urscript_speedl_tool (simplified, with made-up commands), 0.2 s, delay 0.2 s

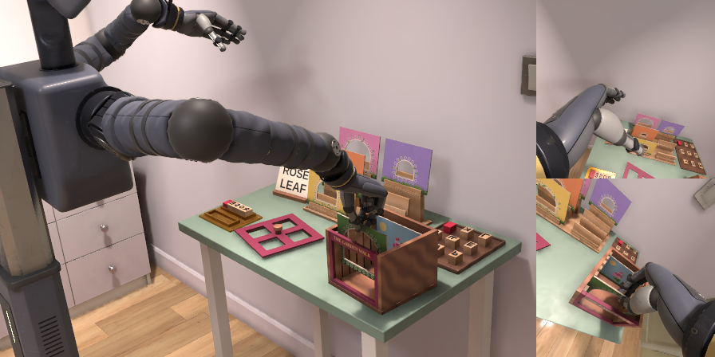R 139 601 1197, 2 100 3, 81 -3 59, 0, tips 15 39 124, 24 53 125, 5 52 125, -10 43 56, -22 42 50. L -116 286 1643, 74 63 -23, -38 10 -92, 96, tips 15 12 123, 21 -106 124, 4 -106 125, -13 -107 122, -28 -104 102. Base. Camera 765, -3 38 93, 100 8 0

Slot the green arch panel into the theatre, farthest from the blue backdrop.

right: speedl(in_tool([-0.002, -0.001, 0.044, 0.11, 0.01, 0.00]), a=5)
right: rq_move(255)
right: set_thumb([0.000, 0.000, 0.000])
right: set_index([0.000, 0.000, 0.000])
right: set_middle([0.000, 0.000, 0.000])
right: set_ring([0.000, 0.000, 0.000])
right: set_little([0.000, 0.000, 0.000])
left: speedl(in_tool([0.000, 0.000, 0.000, 0.00, 0.00, 0.00]), a=5)
left: rq_move(0)
left: set_thumb([0.000, 0.000, 0.000])
left: set_index([0.000, 0.000, 0.000])
left: set_middle([0.000, 0.000, 0.000])
left: set_ring([0.000, 0.000, 0.000])
left: set_little([0.000, 0.000, 0.000])
set_base([0.000, 0.000, 0.00])
